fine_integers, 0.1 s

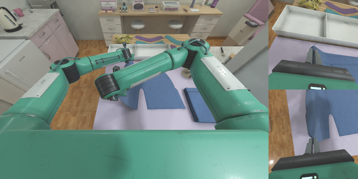R 406 92 1030, 42 0 -91, 1 -100 0, 5. L 840 58 924, 70 0 -71, -1 -100 0, 6. Base. Head 0 56. Camera 128 1 1491, 55 0 -83, 0 -100 0
40616,9222,103016,30661,110,6707,487,83953,5800,92386,-29033,108,-11945,650,0,0,0,-7,9807

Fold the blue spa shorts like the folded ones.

40627,5983,104740,30633,91,6661,417,83970,4847,93562,-29023,119,-12001,629,-2,2,0,1,9803
